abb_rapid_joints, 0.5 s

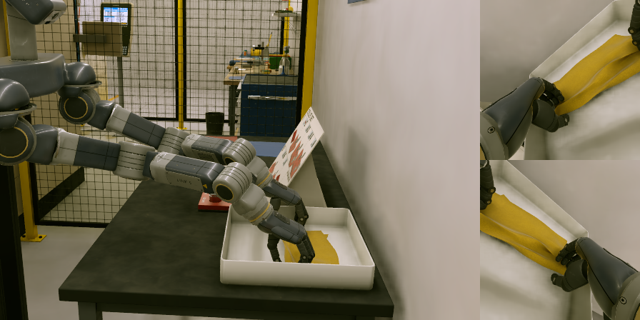R joints -36 72 82 66 -47 -53 -37, 691 -168 24, 10 0 -99, 99 1 10, 28, tips 15 26 124, 21 68 125, 4 68 125, -13 69 122, -28 71 109. L joints 8 67 -68 57 27 -65 50, 692 36 23, 11 0 -99, -99 -2 -11, 31, tips 15 -24 124, 21 -69 125, 4 -70 125, -13 -71 121, -27 -73 110. Torso joints 536. Base. Camera 624 -1196 554, -5 96 -27, 100 6 2
T_ROB_R: MoveAbsJ [-36.4,72.3,81.6,65.9,-46.6,-53.2,-36.5], vmax, fine, tool0;
T_ROB_R: g_MoveTo 27.5;
T_ROB_R: Set_thumb [14.6,25.8,124.0];
T_ROB_R: Set_index [21.0,68.2,125.3];
T_ROB_R: Set_middle [3.9,68.4,125.2];
T_ROB_R: Set_ring [-12.8,68.7,121.8];
T_ROB_R: Set_little [-27.7,71.4,109.2];
T_ROB_L: MoveAbsJ [7.8,67.2,-67.6,57.1,26.9,-64.6,50.3], vmax, fine, tool0;
T_ROB_L: g_MoveTo 30.6;
T_ROB_L: Set_thumb [15.0,-24.0,124.1];
T_ROB_L: Set_index [21.1,-69.4,125.2];
T_ROB_L: Set_middle [4.1,-69.7,125.0];
T_ROB_L: Set_ring [-13.0,-70.9,121.1];
T_ROB_L: Set_little [-27.4,-72.6,109.6];
Set_torso [536.4];
Set_base [0.0,0.0,0.0];

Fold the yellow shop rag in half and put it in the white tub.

T_ROB_R: MoveAbsJ [-36.2,71.9,81.7,65.4,-46.3,-52.8,-36.5], vmax, fine, tool0;
T_ROB_R: g_MoveTo 27.4;
T_ROB_R: Set_thumb [14.7,25.5,124.0];
T_ROB_R: Set_index [20.9,68.3,125.3];
T_ROB_R: Set_middle [4.0,68.6,125.0];
T_ROB_R: Set_ring [-12.8,68.6,121.8];
T_ROB_R: Set_little [-27.5,71.1,109.2];
T_ROB_L: MoveAbsJ [7.6,67.0,-67.7,56.6,26.7,-64.1,50.4], vmax, fine, tool0;
T_ROB_L: g_MoveTo 30.4;
T_ROB_L: Set_thumb [15.1,-23.9,124.1];
T_ROB_L: Set_index [21.1,-68.6,125.2];
T_ROB_L: Set_middle [4.1,-70.5,125.0];
T_ROB_L: Set_little [-27.3,-72.8,109.6];
